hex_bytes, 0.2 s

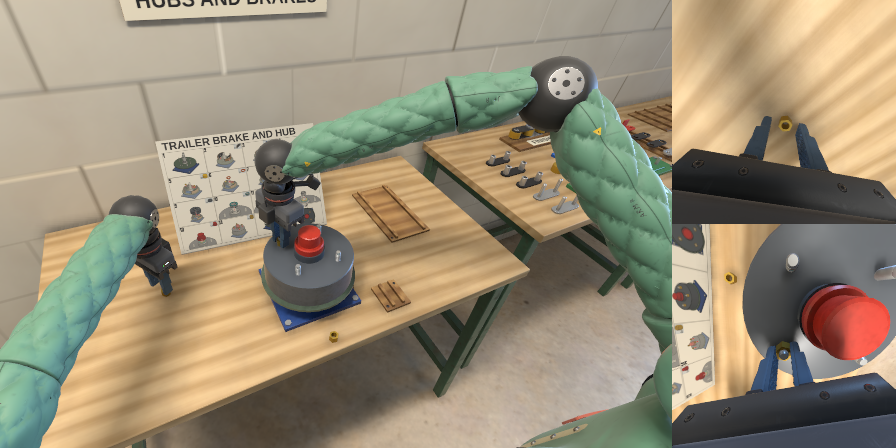R -93 608 637, 0 100 0, 72 0 -69, 18. L -371 711 572, 0 100 0, -86 0 52, 35. Base. Camera 757, 4 66 75, 100 -6 0

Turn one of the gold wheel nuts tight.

8018008007FC7F3342BC4800800800800800800AE4800800800
